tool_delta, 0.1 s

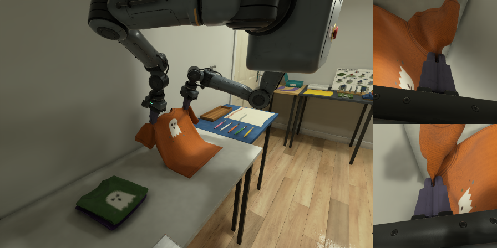R -13 336 1032, -24 95 20, 69 31 -65, 4. L -172 335 829, -25 95 20, -78 -32 53, 4. Base. Camera 1393, -1 40 92, 100 3 0

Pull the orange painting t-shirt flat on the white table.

R500491472507499499497 L498509472492499502496 B500500500
